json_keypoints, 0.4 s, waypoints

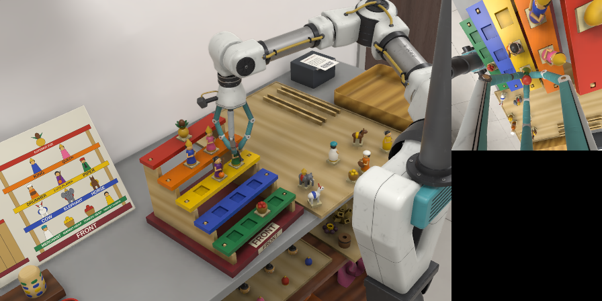R 568 -100 211, 3 1 -100, 66 -75 1, 15, tips 0 -15 199, 12 6 199, -12 7 199. Base. Camera -304 687 1028, 62 -54 -57, -70 -71 -9
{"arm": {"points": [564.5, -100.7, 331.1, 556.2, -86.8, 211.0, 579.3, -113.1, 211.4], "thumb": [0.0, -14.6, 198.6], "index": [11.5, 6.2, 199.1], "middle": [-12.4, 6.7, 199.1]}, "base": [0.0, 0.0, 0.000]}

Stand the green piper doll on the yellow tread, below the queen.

{"arm": {"points": [564.5, -100.8, 330.9, 553.7, -84.0, 210.6, 581.8, -116.1, 211.2], "thumb": [0.0, -19.1, 198.7], "index": [14.2, 7.5, 198.6], "middle": [-16.5, 9.2, 199.4]}, "base": [0.0, -0.2, 0.000]}
